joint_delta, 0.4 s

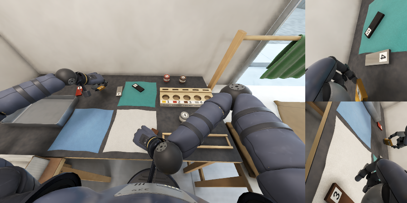R joints 81 9 -106 142 -153 91 -122, 290 47 921, 40 -15 -91, 36 93 1, 38, tips 15 10 125, 16 83 126, 6 44 74, -10 40 66, -22 39 59. L joints 70 74 -76 102 68 -40 -11, 589 379 948, 31 25 -92, -76 64 -8, 22, tips 15 -22 124, 16 -73 125, 6 -45 63, -10 -43 56, -22 -42 51. Torso joints 685. Base. Head 5 50. Camera 127 7 1393, 64 6 -77, 9 -100 0

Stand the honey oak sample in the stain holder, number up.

R500501500500500500500501t500500500i500500500m500500501r500500500l500500499 L507499535550401459710485t500493499i500507499m500500500r500500500l500500500 E501500
